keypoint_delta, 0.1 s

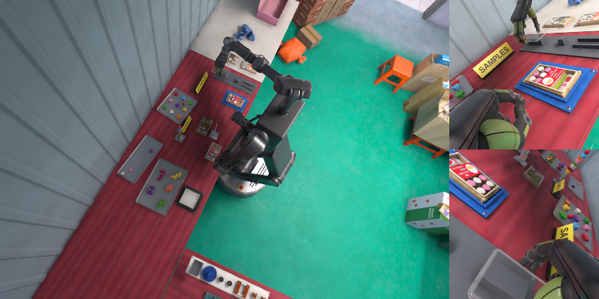R 215 1719 1238, -1 100 -1, -41 -1 -91, 74, tips 15 2 124, 24 91 125, 6 91 125, -10 40 63, -22 39 57. L 339 1699 836, 12 97 21, 58 10 -81, 0, tips 32 -78 95, 28 -110 122, 6 -40 64, -10 -37 59, -22 -38 54. Base. Camera 1761, 13 93 33, 99 -14 0

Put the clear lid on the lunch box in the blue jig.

R500500500494500486506500514t500503500i500499500m500499500r500500500l500500500 L500500500t501499500i500500500m500500500r500500500l500500500 B500500500
